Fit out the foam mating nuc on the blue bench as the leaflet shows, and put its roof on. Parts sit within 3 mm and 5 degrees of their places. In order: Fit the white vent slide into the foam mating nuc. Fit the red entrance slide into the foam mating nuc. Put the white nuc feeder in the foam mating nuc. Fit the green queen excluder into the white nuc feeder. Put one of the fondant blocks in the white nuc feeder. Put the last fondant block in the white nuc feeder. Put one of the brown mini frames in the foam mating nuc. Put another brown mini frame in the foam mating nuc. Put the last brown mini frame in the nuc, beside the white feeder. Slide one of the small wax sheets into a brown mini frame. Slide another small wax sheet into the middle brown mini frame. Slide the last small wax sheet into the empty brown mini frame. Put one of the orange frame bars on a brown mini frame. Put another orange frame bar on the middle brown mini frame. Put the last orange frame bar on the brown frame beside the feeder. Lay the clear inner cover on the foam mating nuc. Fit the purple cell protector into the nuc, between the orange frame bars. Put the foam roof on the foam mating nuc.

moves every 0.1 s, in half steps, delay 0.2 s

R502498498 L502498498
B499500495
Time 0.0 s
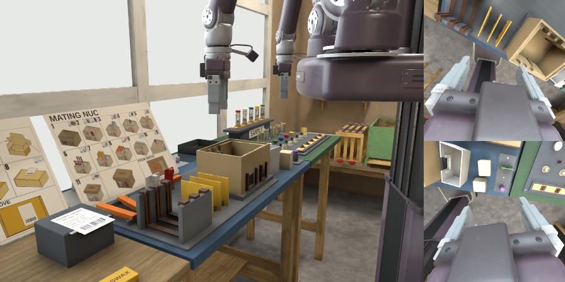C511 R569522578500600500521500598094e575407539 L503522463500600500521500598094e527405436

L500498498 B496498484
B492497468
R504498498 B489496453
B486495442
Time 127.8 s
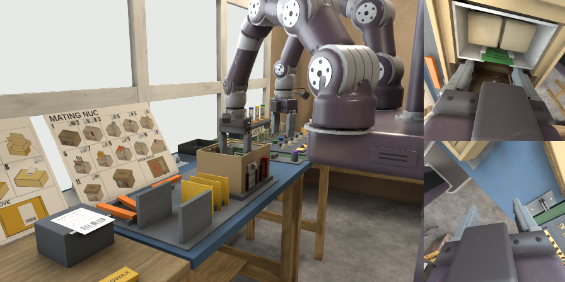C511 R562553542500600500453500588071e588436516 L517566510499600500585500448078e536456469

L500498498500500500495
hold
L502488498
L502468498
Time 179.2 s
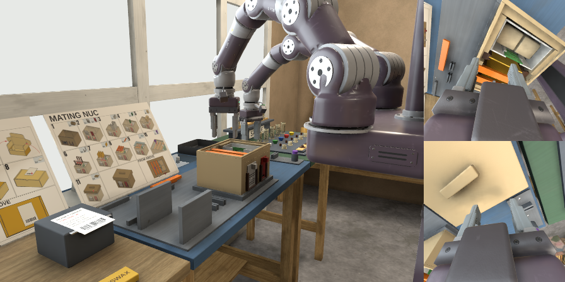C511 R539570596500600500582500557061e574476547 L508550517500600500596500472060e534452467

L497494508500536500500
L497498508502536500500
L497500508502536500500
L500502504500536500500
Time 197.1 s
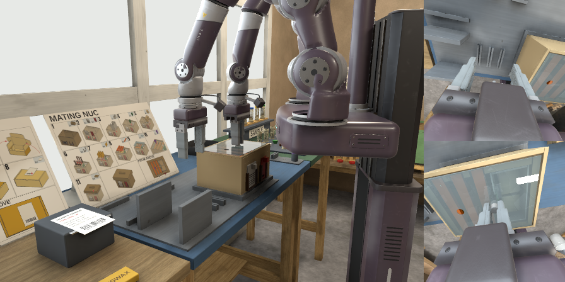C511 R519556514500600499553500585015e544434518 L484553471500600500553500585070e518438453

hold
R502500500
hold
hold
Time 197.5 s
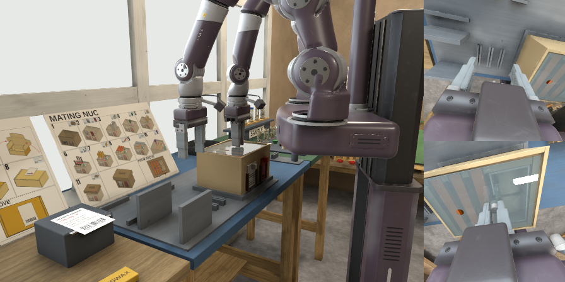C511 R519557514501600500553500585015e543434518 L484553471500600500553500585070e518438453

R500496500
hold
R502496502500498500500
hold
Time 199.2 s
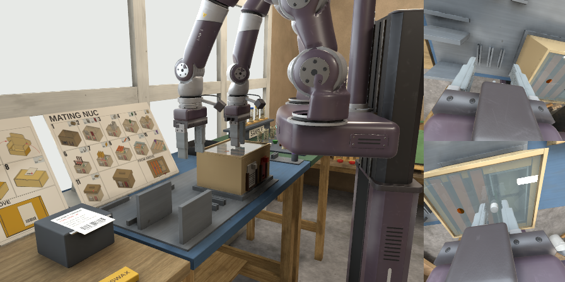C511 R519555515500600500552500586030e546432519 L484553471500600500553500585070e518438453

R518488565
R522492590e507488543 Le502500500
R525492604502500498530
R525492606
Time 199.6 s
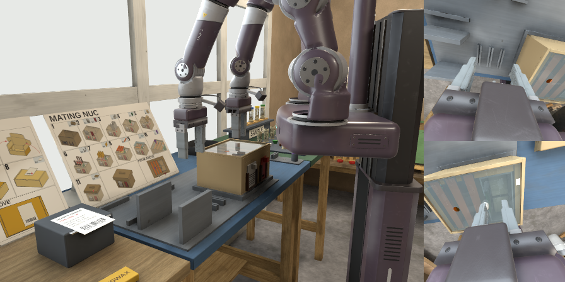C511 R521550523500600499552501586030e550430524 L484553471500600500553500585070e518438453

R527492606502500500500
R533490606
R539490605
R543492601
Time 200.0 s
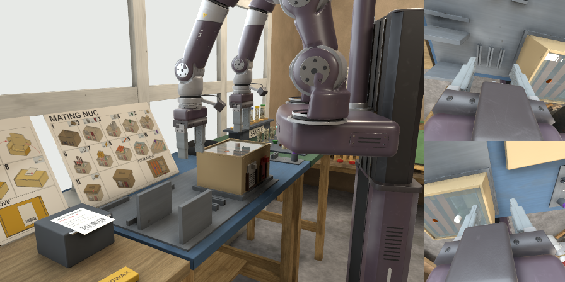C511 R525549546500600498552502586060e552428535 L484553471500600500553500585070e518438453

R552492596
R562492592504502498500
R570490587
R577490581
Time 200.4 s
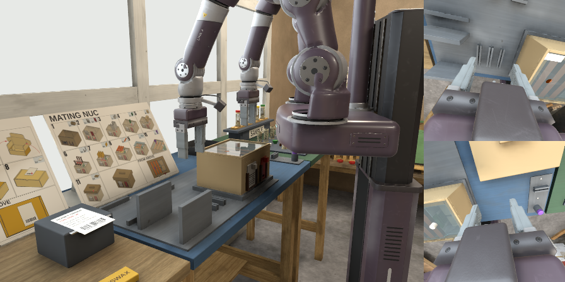C511 R534547568499600498552502586060e557428545 L484553471500600500553500585070e518438453

R583490572
R588492566
R594492560
R597490556
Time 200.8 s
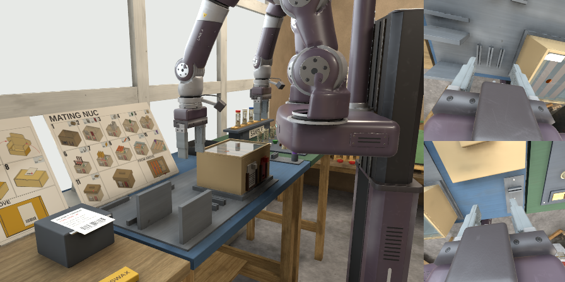C511 R550545586499600499552501585060e565429552 L484553471500600500553500585070e518438453

R597490552
R597492554
R589492550
R575494541
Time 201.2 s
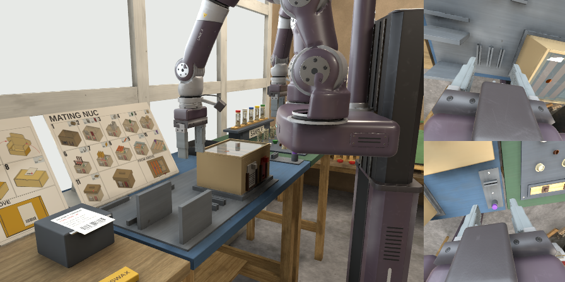C511 R570543599499600499552501585060e574430558 L485553471500600500553500585070e518438453

R552496525
R523498510502500498500
R506498500
hold
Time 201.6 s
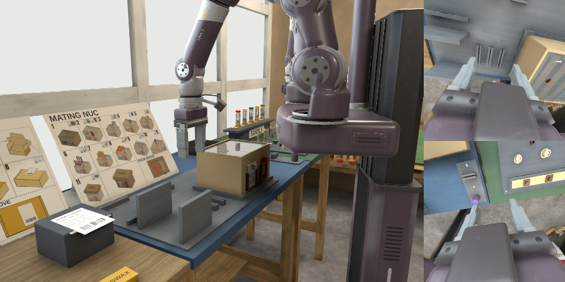C511 R586542608499600500552501585060e581432563 L485553471500600500553500585070e518438453

hold
R500498500 B500504500
B499516500
B497532499
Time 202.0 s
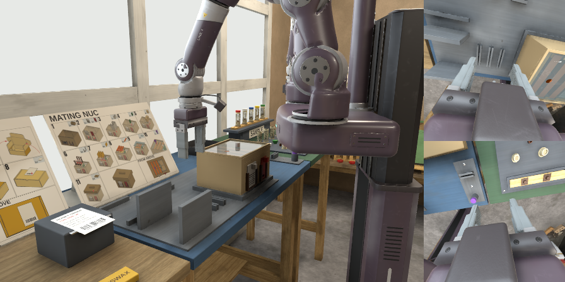C511 R587542608500600500552500585060e581432563 L485553471500600500553500585070e518438452

B496545499
B495550499
L500498494502500500500 B496546500
L502498506 B497536500
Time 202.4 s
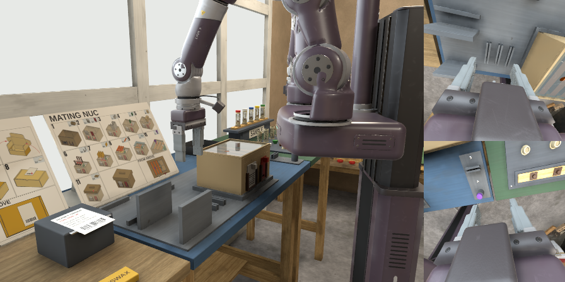C511 R585542593500600500553500585060e580431545 L483553456500600500553500585070e516438435

B498519499
hold
hold
hold
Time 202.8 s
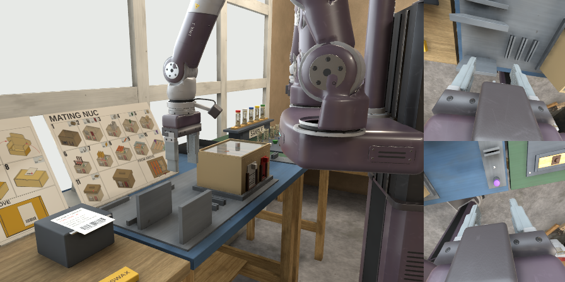C511 R584541579500600501553499585060e579432536 L481553442500600501553499585070e515438425

L500500494
hold
hold
hold
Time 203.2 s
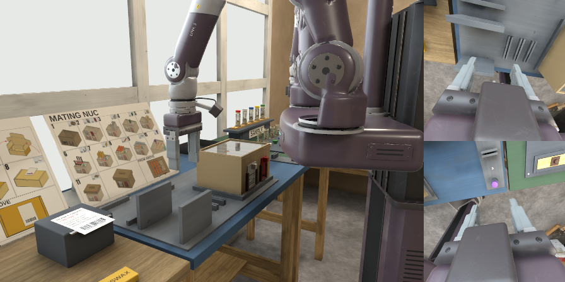C511 R584543581500600500553500585060e579432536 L481553445500600500553500585070e515438426

hold
hold
R500502498
R504520502
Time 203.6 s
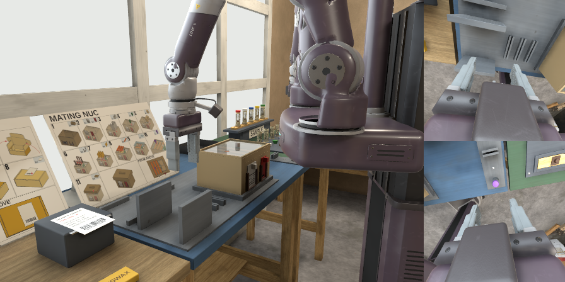C511 R584542581500600500553500585060e579432536 L481553444500600500553500585070e515438426

R506544506
R506570506
R502584504500500500500
R500576498
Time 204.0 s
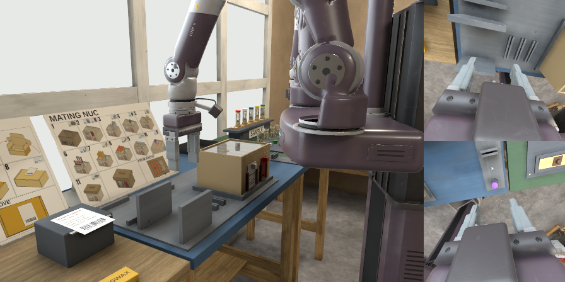C511 R585547582500600500553500585060e580435540 L481553444500600500553500585070e515438426

R500556496
R500530496
hold
hold
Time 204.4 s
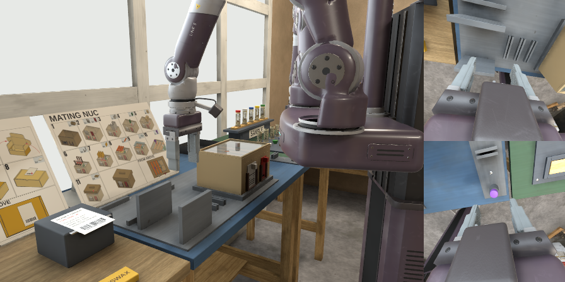C511 R585563583500600499553501585060e581445549 L481553444500600500553500585070e515438426

hold
R500522498500500500480
R500544498
R500550500
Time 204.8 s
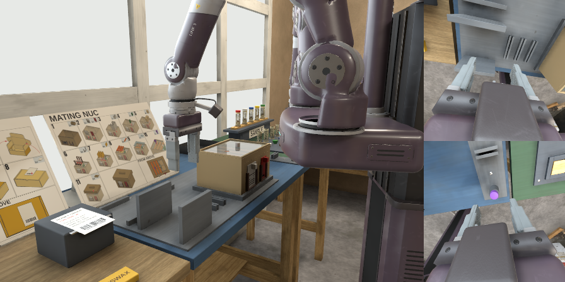C511 R585565582500600500553500585060e581446550 L481553444500600500553500585070e515438426

R500548498502500500500
R500540498
R500532498
R500518498
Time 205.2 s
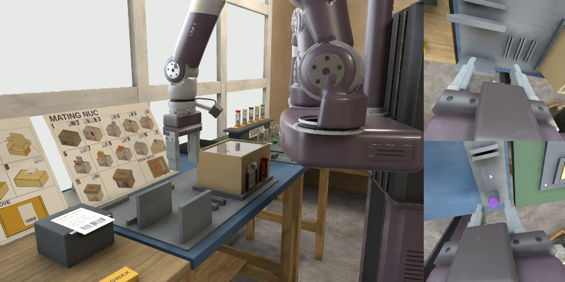C511 R585575582500600500553500585040e581454555 L481553444500600500553500585070e515438426

hold
hold
R502496498500500500460
hold
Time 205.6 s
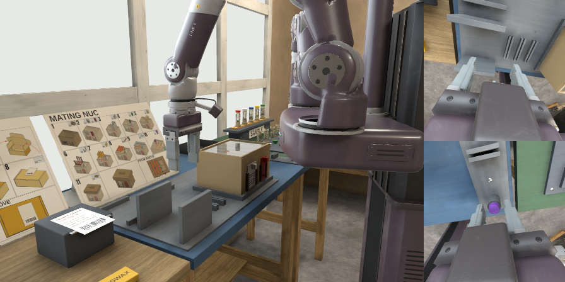C511 R585580582500600500553500585040e582458558 L481553444500600500553500585070e515438426

R500498498
hold
hold
hold
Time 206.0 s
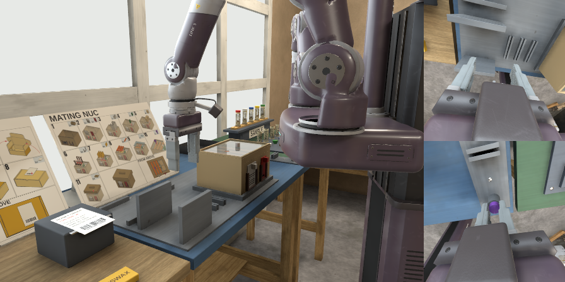C511 R585580582500600500553500585021e582457558 L481553444500600500553500585070e515438426

R500478498
R500454498
R500440498
R500434498
R498422496
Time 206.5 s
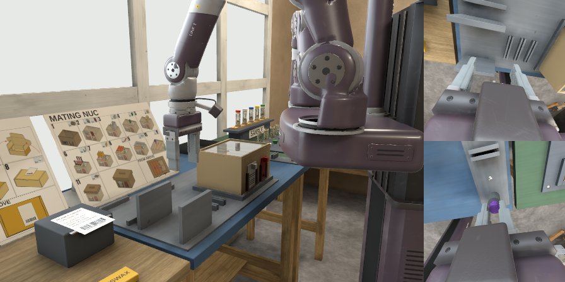C511 R585574582500600500553500585021e581451554 L481553444500600500553500585070e515438426

R495410490
R481408477
R465414460
R450436443
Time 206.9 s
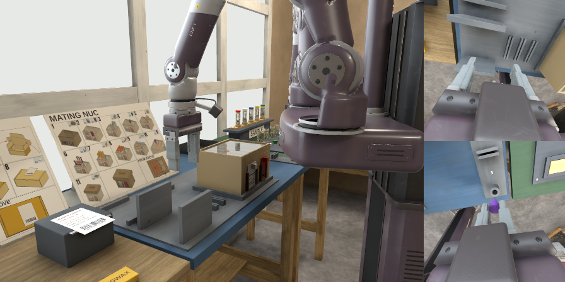C511 R584559582500600501553499585021e580441546 L481553444500600500553500585070e515438426

R438458430
R431478423
R429492421
R429498419
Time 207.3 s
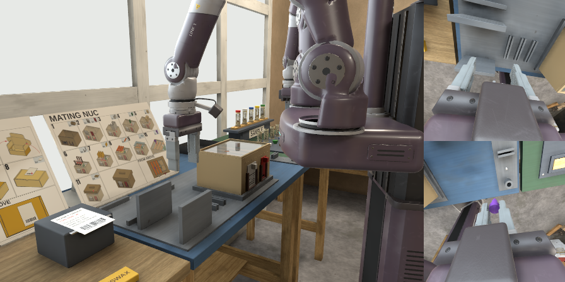C511 R574545570501600501553499585021e574430530 L481553444500600500553500585070e515438426

R429498419
R429498419e472484466 Le502500500
R429498419
R429498421
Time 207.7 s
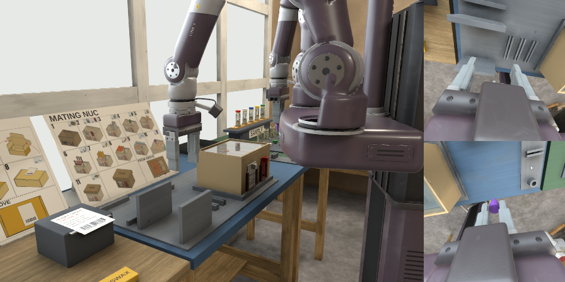C511 R558544554501600501553499585021e568426519 L481553444500600500553500585070e515438426

R429498419498500502500
R429498419
R429500419
R429500419
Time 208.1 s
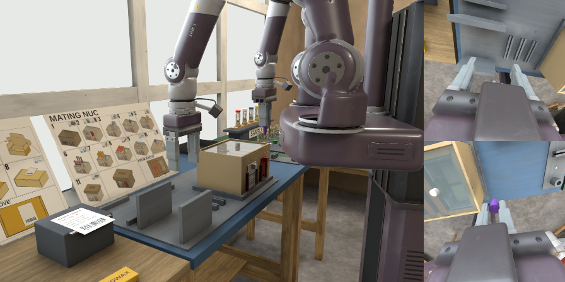C511 R543544537501600502553498585021e562424511 L481554444500600500553500585070e515439426

R429498419
R427498419
R427498419
R431498423
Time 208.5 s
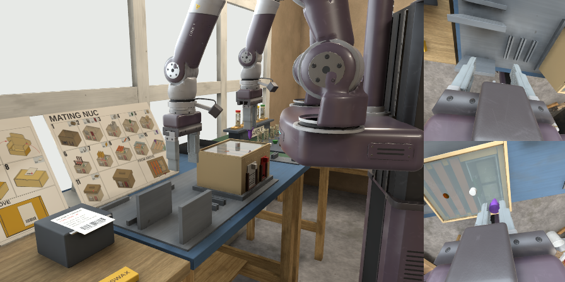C511 R528544520501600502553498585021e556424505 L481553444500600500553500585070e515439426

R436500430
R453508447
R472512466
R489508485
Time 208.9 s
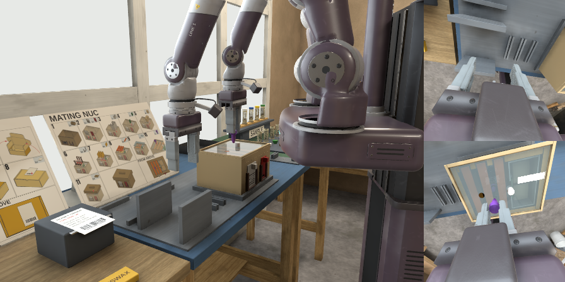C511 R513544503501600501553499585021e547426499 L481553444500600500553500585070e515439426

hold
R502500498
hold
hold
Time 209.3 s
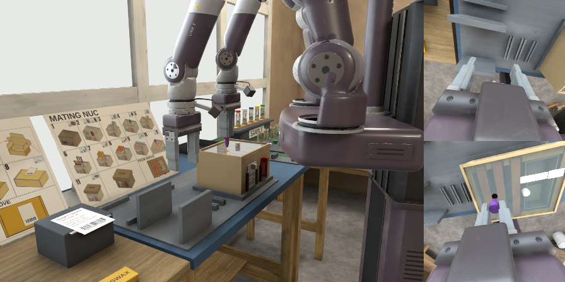C511 R509545499500600500553500585021e543427498 L481553444500600500553500585070e515438426

hold
R500508500e504512500 Le508506497
R502518502
R502520502
R502518500
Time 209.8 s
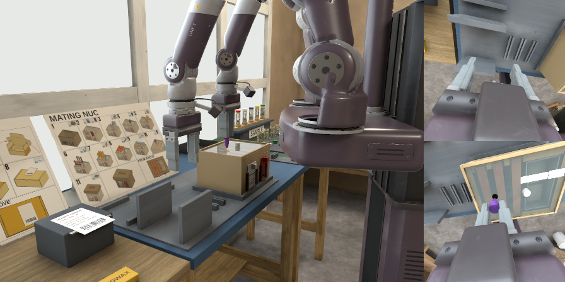C511 R509546499500600500553500585021e543428498 L481554444500600500553500585070e516439425

R502526500
R502532498
R502528498
R502518500
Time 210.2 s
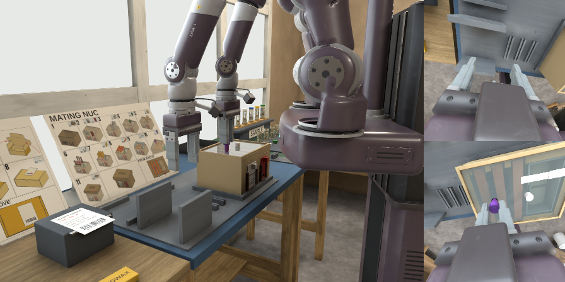C511 R509552499500600500553500585021e540432498 L481553444500600500553500585070e516439425

R502508500
hold
hold
hold
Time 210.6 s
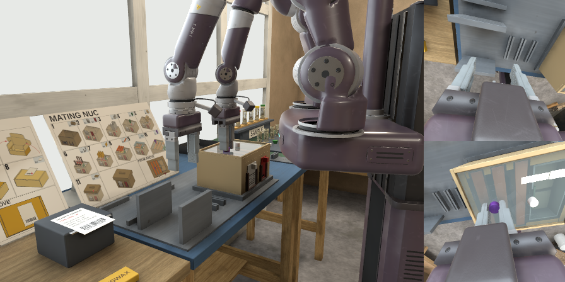C511 R509556499500600500553500585021e536435498 L481553444500600500553500585070e516439425

R502498498502500500513
hold
hold
hold
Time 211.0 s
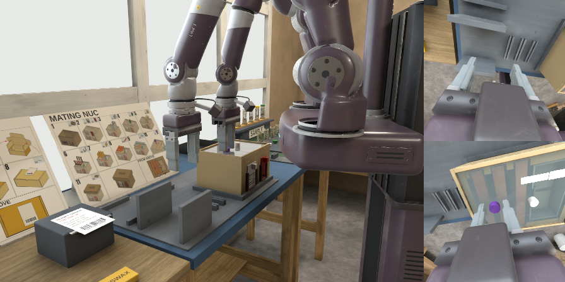C511 R509556499500600501553499585034e536435498 L481554444500600500553500585070e516439425

R502488500
R502468500500502500500
R503460508500510500500
R505468522500518500500
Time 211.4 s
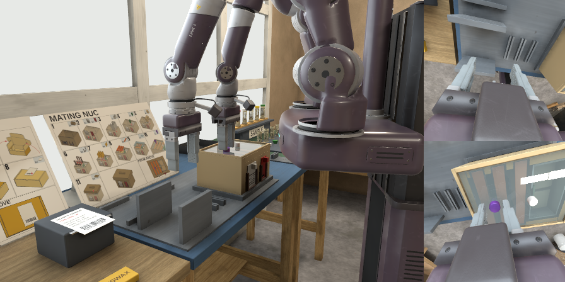C511 R509553499500600501553499585034e539433498 L481554444500600500553500585070e516439425

R505482542500526500500
R508500565500532500500
R509508577500534500536
R511510581500536500500
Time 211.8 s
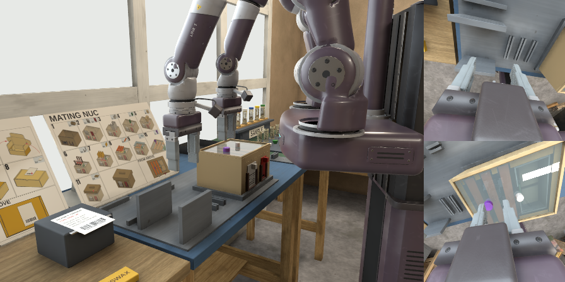C511 R509549506500600500566500576034e542430500 L481553444500600500553500585070e516439425

R511510583502536500500
R513510583504536500500
R511510581502536500500
R511510581502536498500
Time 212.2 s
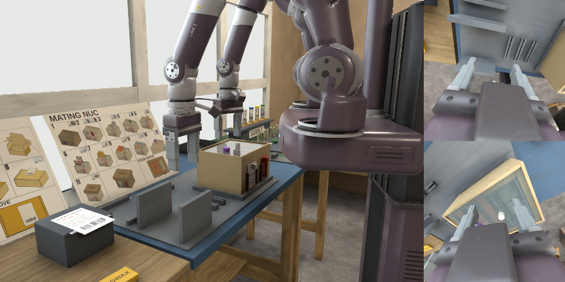C511 R511551524500600499583501555070e541432510 L481554444500600500553500585070e516439425

R511510583502536498500
R511510583504536500500
R511510583504536500500
R511510581502536500500
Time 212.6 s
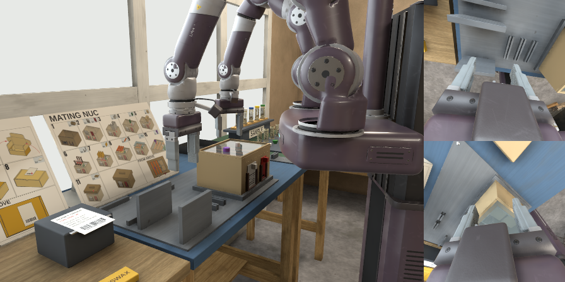C511 R513554544500600499596500528070e541436523 L481554444500600500553500585070e516439425

R511512583502536500500
R511512583502534498500
R509510581502534498500
R509510581504536500500
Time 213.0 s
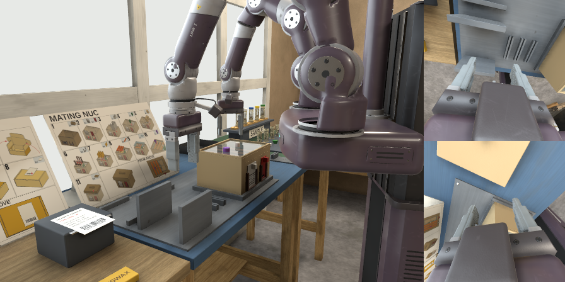C511 R515556560500600499600500504070e541440531 L481553444500600500553500585070e516439425

R511510583504536500500
R511510583502536500500
R509510581502536500500
R509510579502536500500
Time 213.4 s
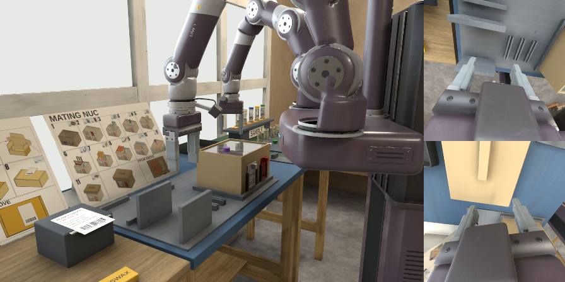C511 R517559580500600499597500475070e542448544 L481553444500600500553500585070e516439425

R508516565502532500500
R505526542502528500500
R503524520502520500500
R502512506
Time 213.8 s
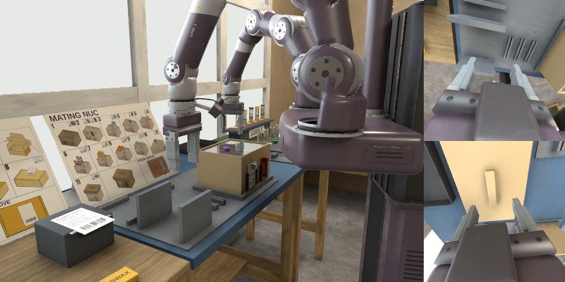C511 R518563594500600499588499452070e542456553 L481553444500600500553500585070e516439425

hold
hold
hold
hold
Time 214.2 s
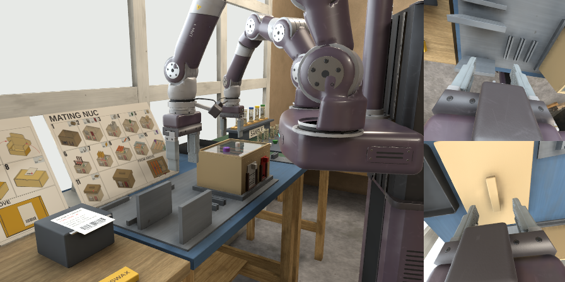C511 R518565595500600500586500449070e542457554 L481553444500600500553500585070e516439425

R502518500502500500497
R502538500502500502496
R502546500502502502500
R504544498502500500497
R502538498
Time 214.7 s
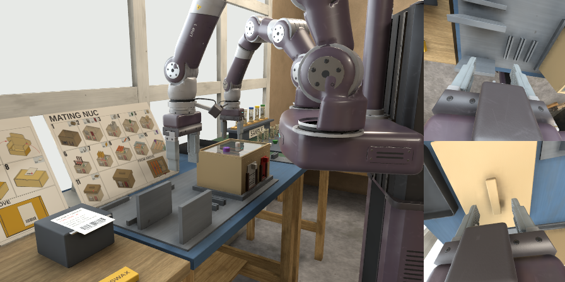C511 R518569596499600500586501449066e542460555 L481553444500600500553500585070e516439425

R500528498502500500497
R502514498
R502502498500500502497
hold
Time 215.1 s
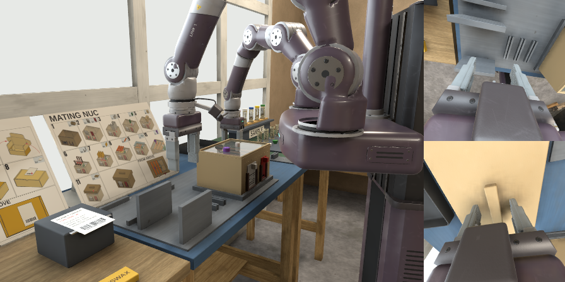C511 R519579596500600501586501448060e540467557 L481553444500600500553500585070e516439425

R502498498500500500497
hold
R500498498502500500497
hold
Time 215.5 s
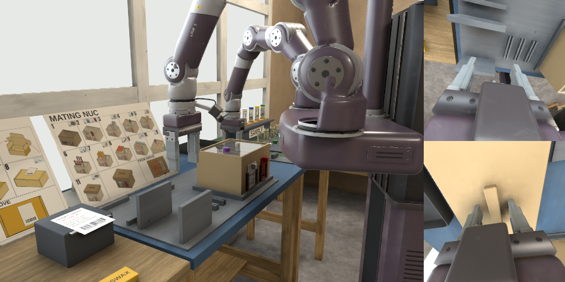C511 R519579596499600501586501448054e540467558 L481553444500600500553500585070e516439425

R502498496500500500497
hold
R502498498500500500497
R500496498
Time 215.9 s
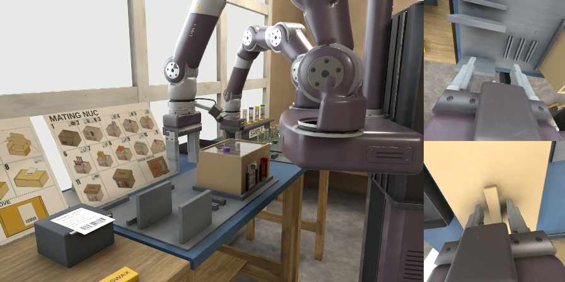C511 R519579596499600501586501448048e540467557 L481553444500600500553500585070e516439425

R500496498500500500497
hold
R502498498500500500497
hold
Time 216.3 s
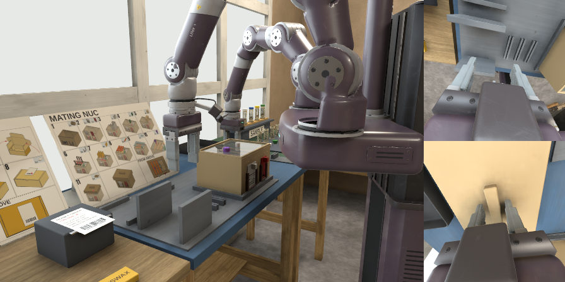C511 R519579596499600501586501448042e540467557 L481553444500600500553500585070e516439425

R502498498500500500497
hold
R500498498500500500497
hold
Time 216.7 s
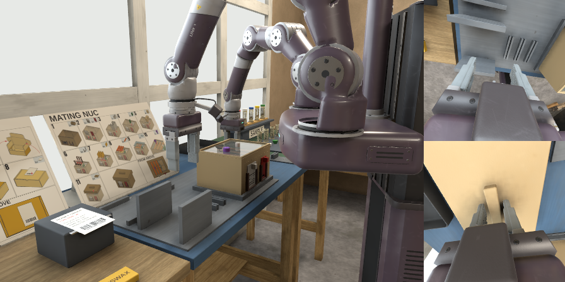C511 R519579596499600501586501448036e540467557 L481553444500600500553500585070e516439425

R500496498500500500497
hold
R502498498502500500497
R502498498
